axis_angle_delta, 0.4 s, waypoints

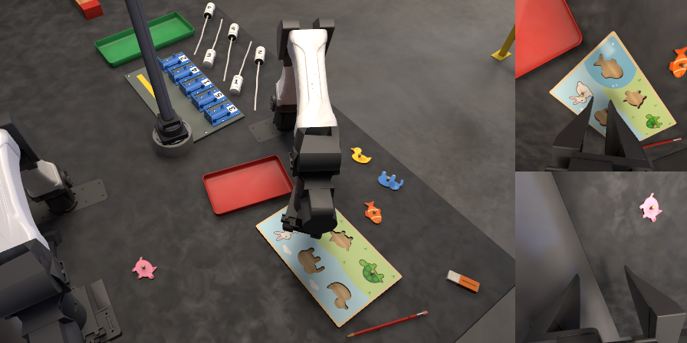R 397 -296 970, -4 -3 -100, -6 100 -3, 75. L 370 186 922, 0 0 -100, 68 74 0, 25. Camera 751 -123 1697, -54 26 -80, 44 90 0

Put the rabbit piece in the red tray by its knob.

right position: 0.0 0.0 0.0
left position: -1.0 -3.9 -2.4; rotation: 0.02 0.02 -1.00 15.8; gripper: 2.6
